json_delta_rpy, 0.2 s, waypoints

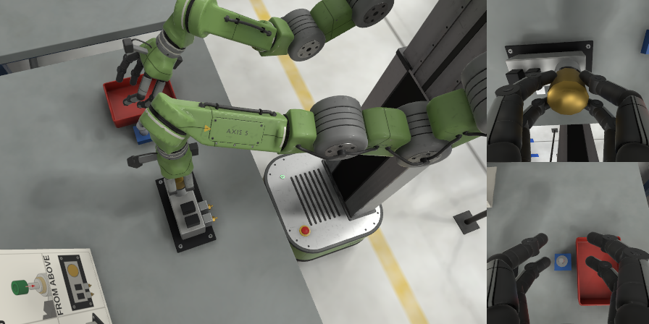R 659 -176 188, 64 1 -77, 2 -100 0, 49, tips 18 -33 147, 18 33 147, -18 33 147, -18 -33 147. L 612 41 131, 0 0 -100, -6 -100 0, 27, tips 20 21 145, 18 -21 146, -18 -21 145, -18 20 145. Base. Camera 652 389 966, -21 -37 -91, -94 33 9

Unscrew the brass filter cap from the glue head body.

{"right": {"position": {"x": 0.1, "y": -0.1, "z": -0.1}, "thumb": {"thumb_x": 0.0, "thumb_y": 0.2, "thumb_z": 0.0}, "index": {"index_x": 0.0, "index_y": 0.9, "index_z": 0.2}, "middle": {"middle_x": 0.0, "middle_y": 0.9, "middle_z": 0.2}, "ring": {"ring_x": 0.0, "ring_y": -0.4, "ring_z": 0.0}}, "left": {"position": {"x": 1.4, "y": -0.3, "z": 2.2}, "rotation": {"roll": 0.0, "pitch": -0.1, "yaw": 0.3}, "grip": 0.09, "thumb": {"thumb_x": -1.3, "thumb_y": -33.6, "thumb_z": -18.0}, "index": {"index_x": 0.0, "index_y": 46.5, "index_z": -29.9}, "middle": {"middle_x": 0.0, "middle_y": 43.8, "middle_z": -27.4}, "ring": {"ring_x": 0.0, "ring_y": -43.7, "ring_z": -27.9}}, "base": {"forward": 0.1, "left": 0.0, "turn_left": 0.0}}
